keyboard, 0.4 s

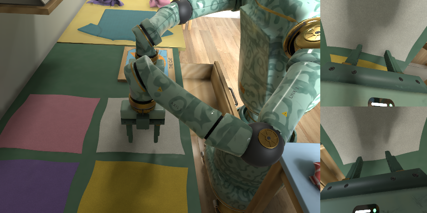R -22 500 655, 0 100 0, -100 0 -2, 60. L -21 511 461, 1 100 -1, 100 -1 3, 60. Base. Camera 1307, 3 65 76, 100 -5 0

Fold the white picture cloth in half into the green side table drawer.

R> a10 f10 s8 L> a3 f5 w2
